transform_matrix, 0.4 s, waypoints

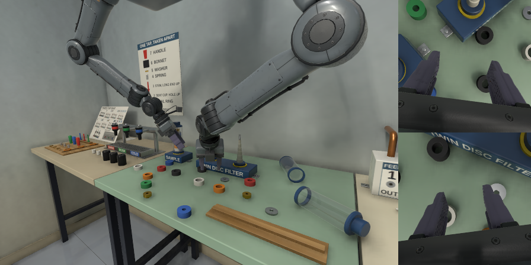R 208 14 864, 43 29 -85, 56 -83 0, 52. L 250 200 915, 35 -42 -84, -76 -65 0, 70. Base. Camera -367 -381 1130, 78 60 -19, 60 -80 -4
right matrix: 0.709 0.559 0.429 0.208 0.476 -0.829 0.293 0.014 0.520 -0.004 -0.854 0.864; gripper: 0.052
left matrix: 0.543 -0.763 0.350 0.250 -0.638 -0.646 -0.420 0.200 0.546 0.005 -0.837 0.915; gripper: 0.070
base: 0.000 0.000 0.000

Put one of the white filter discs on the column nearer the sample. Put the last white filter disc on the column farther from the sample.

right matrix: 0.649 0.641 0.410 0.167 0.543 -0.768 0.340 0.040 0.533 0.002 -0.846 0.861
left matrix: 0.597 -0.704 0.384 0.196 -0.589 -0.710 -0.386 0.275 0.545 0.004 -0.839 0.919; gripper: 0.052
